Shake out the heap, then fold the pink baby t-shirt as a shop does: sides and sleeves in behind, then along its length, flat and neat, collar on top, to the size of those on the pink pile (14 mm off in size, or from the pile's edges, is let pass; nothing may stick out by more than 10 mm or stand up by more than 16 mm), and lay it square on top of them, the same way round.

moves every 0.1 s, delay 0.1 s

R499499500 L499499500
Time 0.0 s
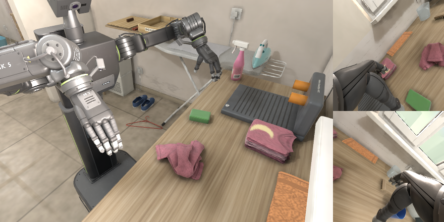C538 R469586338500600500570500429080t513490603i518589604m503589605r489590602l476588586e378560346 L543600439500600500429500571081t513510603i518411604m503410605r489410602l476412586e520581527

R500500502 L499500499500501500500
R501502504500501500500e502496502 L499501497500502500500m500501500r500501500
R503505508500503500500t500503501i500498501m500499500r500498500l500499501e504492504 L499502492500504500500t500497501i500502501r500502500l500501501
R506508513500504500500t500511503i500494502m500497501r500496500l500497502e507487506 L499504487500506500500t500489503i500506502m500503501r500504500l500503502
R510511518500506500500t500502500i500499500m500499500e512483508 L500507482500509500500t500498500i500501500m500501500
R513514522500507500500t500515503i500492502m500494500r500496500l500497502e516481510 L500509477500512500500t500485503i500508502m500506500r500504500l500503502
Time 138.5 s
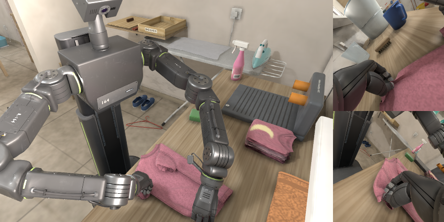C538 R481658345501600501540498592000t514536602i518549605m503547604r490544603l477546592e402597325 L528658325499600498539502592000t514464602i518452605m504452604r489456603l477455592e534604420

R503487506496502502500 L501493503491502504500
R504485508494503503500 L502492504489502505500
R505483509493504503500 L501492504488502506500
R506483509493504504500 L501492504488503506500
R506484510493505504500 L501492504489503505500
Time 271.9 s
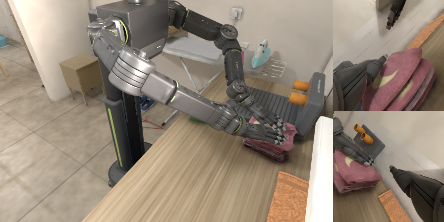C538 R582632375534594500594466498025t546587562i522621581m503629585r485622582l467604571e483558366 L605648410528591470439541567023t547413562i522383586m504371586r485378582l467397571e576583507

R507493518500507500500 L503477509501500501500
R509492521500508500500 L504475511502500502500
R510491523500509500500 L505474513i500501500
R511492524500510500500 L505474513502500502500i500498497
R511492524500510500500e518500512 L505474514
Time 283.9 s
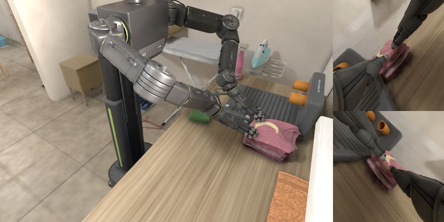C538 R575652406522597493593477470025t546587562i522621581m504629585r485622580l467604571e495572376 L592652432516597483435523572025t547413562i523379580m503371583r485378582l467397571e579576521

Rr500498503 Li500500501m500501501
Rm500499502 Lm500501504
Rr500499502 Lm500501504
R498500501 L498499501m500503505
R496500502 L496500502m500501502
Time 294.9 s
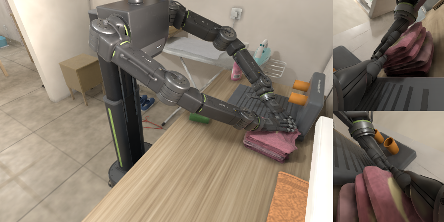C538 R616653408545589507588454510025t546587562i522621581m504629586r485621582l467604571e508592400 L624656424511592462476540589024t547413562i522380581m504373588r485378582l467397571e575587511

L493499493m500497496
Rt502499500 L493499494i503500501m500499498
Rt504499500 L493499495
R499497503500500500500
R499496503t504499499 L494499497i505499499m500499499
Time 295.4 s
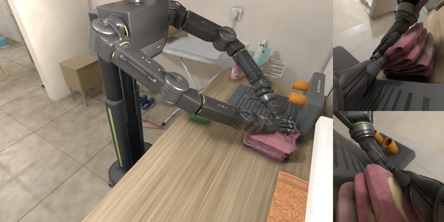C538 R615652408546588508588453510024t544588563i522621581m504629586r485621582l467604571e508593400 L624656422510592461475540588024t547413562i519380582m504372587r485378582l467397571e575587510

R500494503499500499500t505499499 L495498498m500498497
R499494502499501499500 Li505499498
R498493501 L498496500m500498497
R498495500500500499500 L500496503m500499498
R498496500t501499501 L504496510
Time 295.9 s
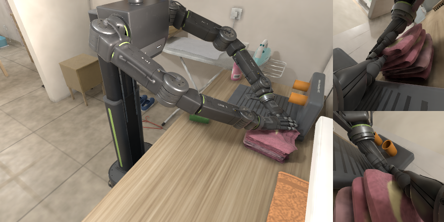C538 R616650409548588508587452510025t548587562i522621581m504629586r485621582l467604571e507592399 L623656422510592462476540589024t547413562i525380581m504372587r485378582l467397571e575587510

L510497520i500500501
Rt499500501 L516498529i498500500
Rt498501500 L519498533i497500501
L517498531
L512498523
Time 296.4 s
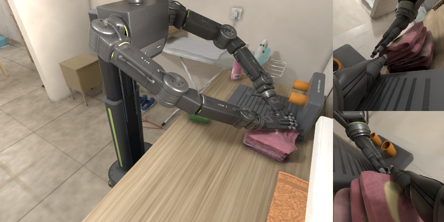C538 R616650409548587508587451510025t548587563i522621581m504629586r485621582l467604571e507592398 L627655430511592462476539589024t547413562i524379581m504373589r485378582l467397571e576586515

Rt501500500
Rt501500500
hold
hold
Rt499500500
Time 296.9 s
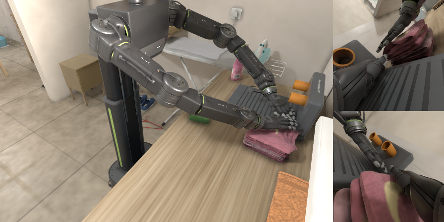C538 R616650409548587508587451510025t548587562i522621581m504629586r485621582l467604571e507592398 L631655435511592462476539589024t547413562i523379581m504373589r485378582l467397571e576586517

hold
hold
R497499500 L498498500
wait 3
R497498501500502500500 L496498502
R497497501499504500500 L494498504
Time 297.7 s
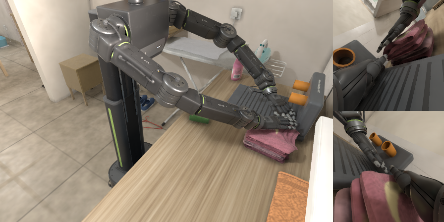C538 R616650409548587508587451510025t547587562i522621581m504629586r485621582l467604571e507592398 L631655435511592462476539589024t547413562i523379581m504373589r485378582l467397571e576585517

R496495501499507501500 L490498507
R496494502499509502500 L486498510
R495493502499512503500e502492496 L484498513
R496493503499513503500e503492498 L482498514
R496495503499514503500e504494501 L482498515
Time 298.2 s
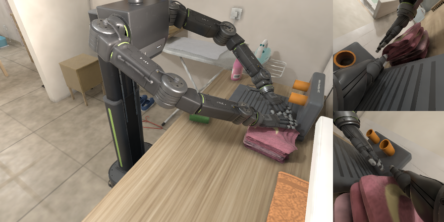C538 R615648409547588502588453502025t547587562i522621581m504629586r485621582l467604571e506591396 L627654438511592462476539589024t547413562i523379581m504373589r485378582l467397571e577584524

R496496503500514502500e504497504 L482497514
R497497503500514502500 L483495513
R497499503500513502500 L484492512500499500500
R498502504500513501500 L484489511501499501500
R499503504500513501500 L484486511501498501500
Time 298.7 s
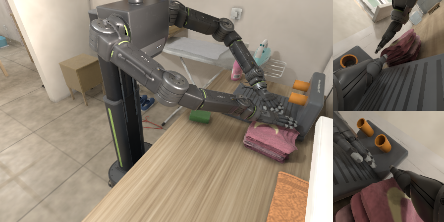C538 R614647410543590493589456484025t547587562i522621581m504629586r485621582l467604571e507590397 L621653444511592462476539589024t547413562i523379581m504373589r485378582l467397571e577582534

R499504503500511501500 L485485509501498501500
R499504503500509501500 L486484508501498501500
R499506501500506500500 L488483505501497500500
R499506501 L489483503502496500500
R498507499499502500500 L489483501502495501500
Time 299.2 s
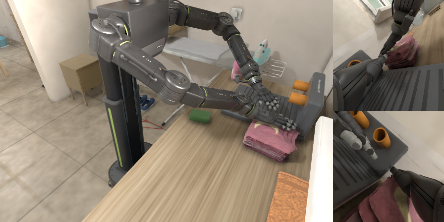C538 R615649411540591487586458471025t547587562i522621581m504629586r485621582l467604571e509592402 L616647448512592464473538588024t547413562i523379581m504373589r485378582l467397571e577577541

R498508500 L490481500502495501500
R498509500500501500500 L490481500501495501500
R498509500 L491481500501494501500
R498509500 L491483500501494501500
R498508500e499509509 L492484499501495500500
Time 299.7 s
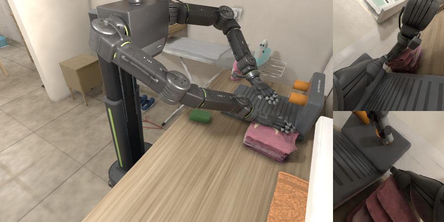C538 R615653411540591486585458470025t547587562i522621581m504629586r485621582l467604571e509594405 L612640448514593467466536587024t547413562i523379581m504373589r485378582l467397571e577570544

R497506500 L494488499501496500500
R497504500 L495491499501497500500
hold
L498497499
Rt499500500i500499500
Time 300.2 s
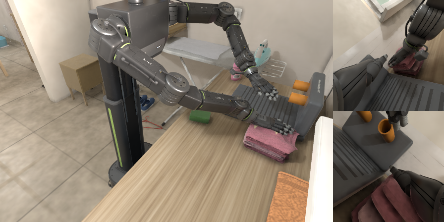C538 R614656411540591486585457470025t547587562i522621581m504629585r485621582l467604570e509597407 L610636448515594469460535585024t547413562i523379581m504373589r485378582l467397571e577566545

R498500500500501500500
Ri500500499
Rt500501500r501500500 L498499500
Rt499501500i500500501
Rt500500501i500500501
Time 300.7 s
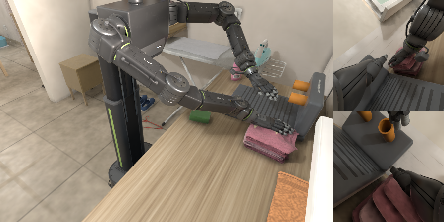C538 R614656411540590486585457469025t546587562i522621581m504629585r485622582l467604570e509597407 L610635448515594469460535585024t547413562i523379581m504373589r485378582l467397571e578566545

hold
R499500499
hold
Rt501500500
R498499499
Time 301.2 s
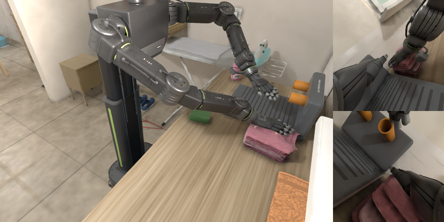C538 R615656411540590486585457469025t547587563i522621581m504629585r486622582l467604570e509597407 L610635448515594469460535585024t547413562i523379581m504373589r485378582l467397571e578566545

Rt501500499i500499500
Rr499500500
hold
Rt499500500
hold
R498498500
R498494500t499500500m500499501
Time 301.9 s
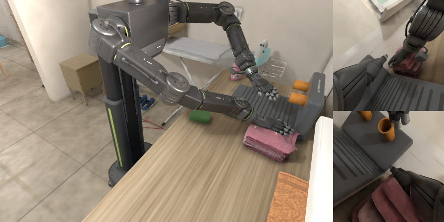C538 R615656411540590486585457469025t547587562i522620581m504629585r485622581l467604570e509597407 L610635448515594469460535585024t547413562i523379581m504373589r485378582l467397571e578566545

R498489499
R497484499
R497482500m500501500
R497483499
R495487497
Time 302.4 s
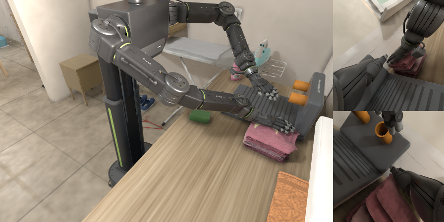C538 R614652410540591485585458469024t546587562i522620581m504629586r485622582l467604570e508595404 L610635448515594469460535585024t547413562i523379581m504373589r485378582l467397571e578566545

R491492494
R485495489m500501499
R479497485
R476498483
R478499484m500501499
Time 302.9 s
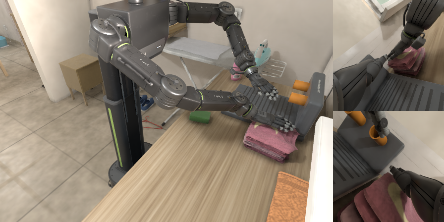C538 R611649408540590485585457469025t546587562i522620581m504630585r485622582l467604570e505595397 L610635448515594469460535585024t547413562i523379581m504373589r485378582l467397571e578566545

R483500488e489498484
R489501493
R494504497
R496507498
R497510499
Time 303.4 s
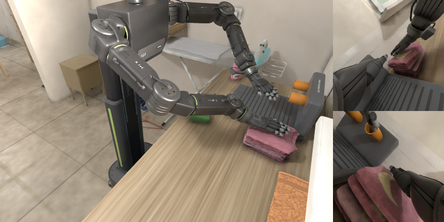C538 R605649403540590486585457469025t546587562i522620581m504631584r485622582l467604570e500595390 L610635448515594469460535585024t547413562i523379581m504373589r485378582l467397571e578566545

R497512499
R497512499
R498511500
R498510500
R498508500
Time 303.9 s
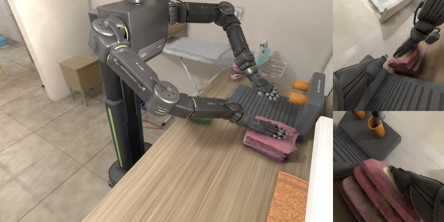C538 R604654403540591486585458469025t546587562i522620581m504631584r485622582l467604570e499597392 L610635448515594469460535585024t547413562i523379581m504373589r485378582l467397571e578566545

R498505500
hold
hold
Ri500500501m500499500
hold
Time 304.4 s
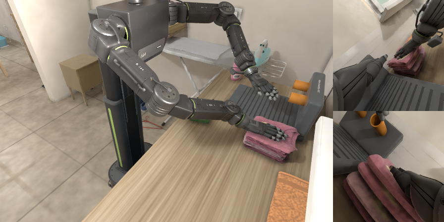C538 R604656403540590486585457469025t546587562i522620581m504631584r485622581l467604570e499598393 L610635448515594469460535585024t547413562i523379581m504373589r485378582l467397571e578566545

Rt500500501m500498502
hold
Rt501500501
hold
hold
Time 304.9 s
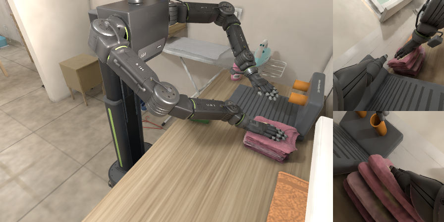C538 R604656403540590486585457469025t546587563i522621581m504629585r485622581l467604570e499598393 L610635448515594469460535585024t547413562i523379581m504373589r485378582l467397571e578566545

Rt501499500
Rt500500499
R499498499 L499498499
R499495499t499500500 L499497498500499500500
R498492499 L498496496
R498489499500500501500t499500501 L498495495
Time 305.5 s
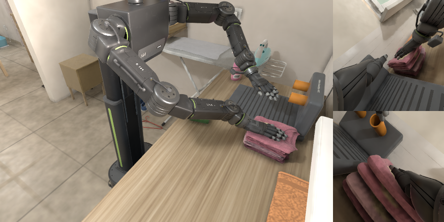C538 R604655403540590486585457469024t547587562i522621581m504629586r485622582l467604570e499598393 L610635448515594469460535585024t547413562i523379581m504373589r485378582l467397571e578566545

R498486499 L498493495500498500500
R498484500 L498493494e503493491
R497484500e501489493 L497493494500498500500
R496483499501500501500 L497493492500498500500
R496482497 L497493490500497500500
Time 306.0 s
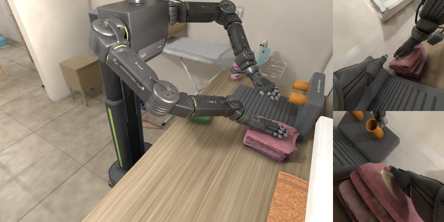C538 R604650402539591485585458469025t546587563i522620582m504629586r485622582l467604570e499596390 L610633446516594469458535584024t547413562i523379581m504373589r485378582l467397571e578564543

R494480497501499502500 L497493487500496500500
R491478495 L498492483500494499500
R488476493500499502500 L497491479500493499500
R487474492501499502500 L496491475500492500500
R485473491501499502500 L496491473500492500500
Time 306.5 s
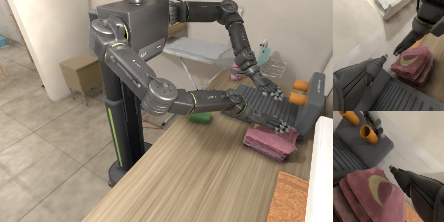C538 R601641401537592487587460469024t546587563i522620582m504629586r485622582l467604570e497590385 L610630439518594470452535581024t547413562i523379581m504373589r485378582l467397571e579562538

R484473491501499502500 L496491472500491500500
R484474491501499503500e489480482 L496491472500491499500
R484475491501498503500e489480483 L496492473500491500500
R485477492e490481485 L496493475500492500500
R487479493501499502500 L496494478500493500500
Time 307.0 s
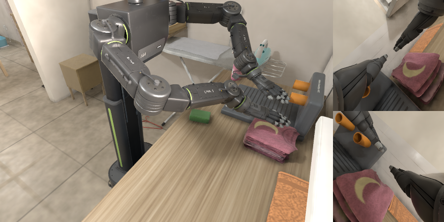C538 R595631397535593488588464470024t546587563i522620582m504629586r485622582l467604570e493583377 L609627428521594473442534574024t547413562i523379581m504373589r485378582l467397571e581562527

R489483494 L496494482500494499500
R491487496 L498496487
R494491497500499501500 L499497492500497499500
L499498495
hold
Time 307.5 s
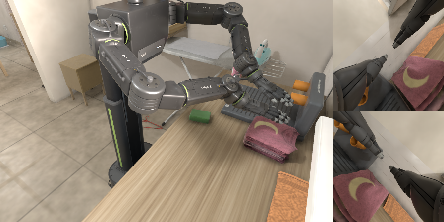C538 R591625395533594489589465471024t546587563i522620582m504629586r485622582l467604570e489578373 L608625421523594475437534570024t547413562i523379581m504373589r485378582l467397571e581562519

L499499500500500500500
hold
hold
hold
hold
R499499501
hold
L500500501
R499499501
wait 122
R499500501501501499500 L498499500499499501500
R500500500502501499500 L499499500498499502500
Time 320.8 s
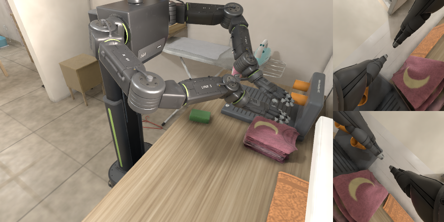C538 R591625395533594490589466471024t546587563i522620582m504629586r485622582l467604570e489578372 L609625421523594475437534570024t547413562i523379581m504373589r485378582l467397571e581562519

R500500500505503498500 L499500499496498503500
R500500500507504496500 L500500499494497504500
R501501500509505495500 L500501498492495506500
R501501500511506494500 L500501498490494508500e499511503
R502502499513507493500 L500502498489493510500
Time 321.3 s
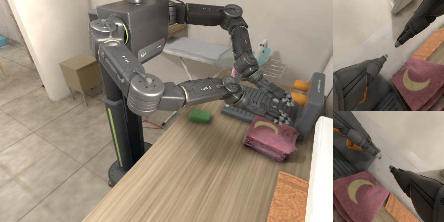C538 R592625395536593495587465465024t546587563i522620582m504629586r485622582l467604570e488580373 L609625421520593470433535565024t547413562i523379581m504373589r485378582l467397571e581564520

R502502499514508492500 L500502497487493510500
R502503499516508491500 L500503497486492511500
R502503499517509491500 L501503496485491512500
R502503498518509491500 L501503496485491513500
R503503498518509490500 L501503496484491513500
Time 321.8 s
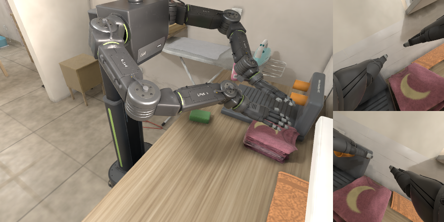C538 R594626395546589509578465449024t546587563i522620582m504629586r485622582l467604570e485586374 L609627419510589455421535551024t547413562i523379581m504373589r485378582l467397571e580571522

R503503498519509490500e495519504 L501503497484492513500e496521504
R503504499519508490500 L501504497483492513500
R502504498518508491500 L501504497484493513500
R502504498518507491500 L501503497484493513500
R501503498517506491500 L501503498485494512500
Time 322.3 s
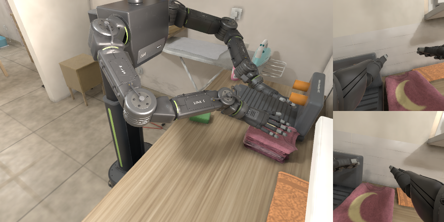C538 R596628395558577525567472431024t546587563i522620582m504629586r485622582l467604570e483594375 L609628416501577437410528534024t547413562i523379581m504373589r485378582l467397571e578580524

R501503498516505491500 L502503498486495511500
R501503497515504492500 L502503499487497510500
R501503497514503492500 L502503499487498510500
R500503496514502492500 L503503499487498510500
R500502496514502491500 L502502499487498510500e492518501
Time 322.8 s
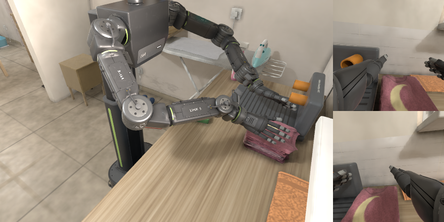C538 R597629394569562537559482421024t546587563i522620582m504629586r485622582l467604570e480601378 L610629415493563422405519523024t547413562i523379581m504373589r485378582l467397571e575589526

R500502496514502491500 L502502499486498510500
R501503496514502491500 L502502500486499510500
R501503496514502491500 L503503500486499510500
R501503496514501491500 L503502500486499509500
R501503496514501491500 L503503500487499509500
